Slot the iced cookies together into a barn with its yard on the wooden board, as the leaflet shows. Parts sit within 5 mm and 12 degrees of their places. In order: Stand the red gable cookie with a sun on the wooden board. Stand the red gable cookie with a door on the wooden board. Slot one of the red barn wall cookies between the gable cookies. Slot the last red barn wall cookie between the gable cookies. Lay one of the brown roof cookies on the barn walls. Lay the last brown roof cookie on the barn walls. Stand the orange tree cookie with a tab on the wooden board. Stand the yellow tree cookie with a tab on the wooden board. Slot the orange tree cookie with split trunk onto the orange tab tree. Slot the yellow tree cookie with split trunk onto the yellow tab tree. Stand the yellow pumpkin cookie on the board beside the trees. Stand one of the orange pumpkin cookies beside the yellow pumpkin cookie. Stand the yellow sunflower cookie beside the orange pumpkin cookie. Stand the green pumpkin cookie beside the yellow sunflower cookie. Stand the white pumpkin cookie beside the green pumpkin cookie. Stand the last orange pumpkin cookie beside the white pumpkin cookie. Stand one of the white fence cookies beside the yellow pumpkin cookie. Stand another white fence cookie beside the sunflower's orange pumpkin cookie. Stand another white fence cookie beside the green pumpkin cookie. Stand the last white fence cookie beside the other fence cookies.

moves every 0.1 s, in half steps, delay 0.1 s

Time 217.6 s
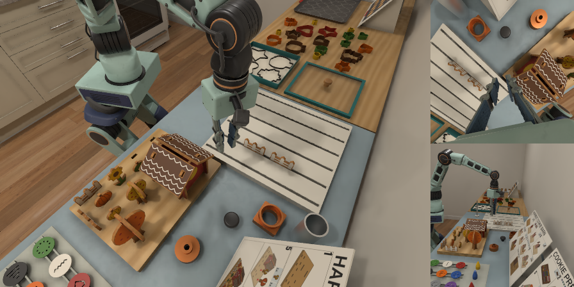C553 R510608335500600500412500453021e437514382

R605502518500466500500
R600506519499468498500
R594514516501470497500
R584522515499472498500
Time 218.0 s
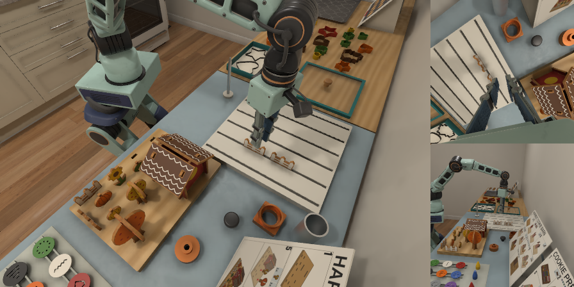C553 R530609339499600501424500434021e452524377

R574534514499476498500e555552490
R564540513499480498500e546550491
R549546508499486498500
R536550506499490498500
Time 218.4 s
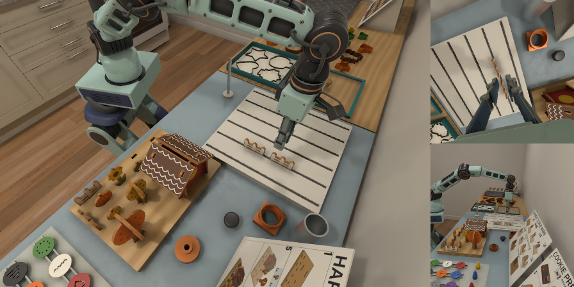C553 R547617342499600501439500421021e465536374

R524550504499492498500
R514546501
R507536500499498498500
R503528501
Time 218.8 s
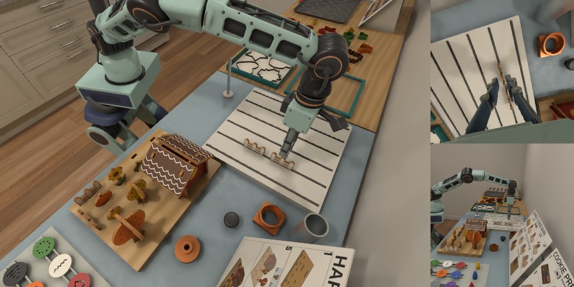C553 R552626343499600501443500418021e471543374

R500514500
hold
hold
hold
hold
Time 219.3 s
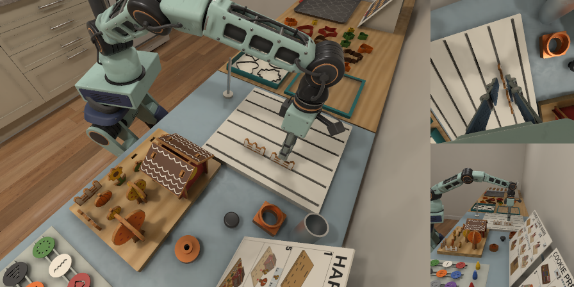C553 R552630343500600500443500418021e471544373

R500510500
R500522500
R500538500
R500544500502500499500
R500540500
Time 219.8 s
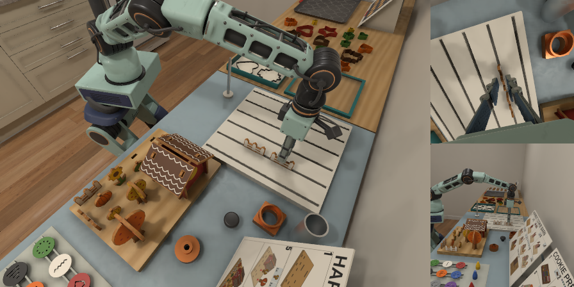C553 R552634343500600500443500418022e471545373

R499528498
R500512500
hold
hold
